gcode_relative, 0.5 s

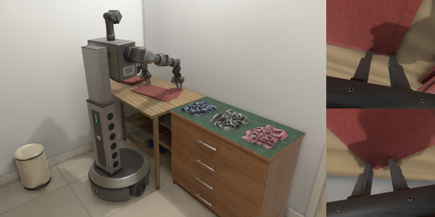R 741 -138 803, 33 8 -94, -23 97 0, 30. L 659 207 802, 34 0 -94, 0 100 0, 31. Base. Camera -1220 -1574 1670, 70 59 -41, 64 -77 -2

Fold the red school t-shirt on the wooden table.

T1 G91 G1 X0.4 Y-0.6 Z-2.2
T2 G91 G1 X0.2 Y0.0 Z-2.4
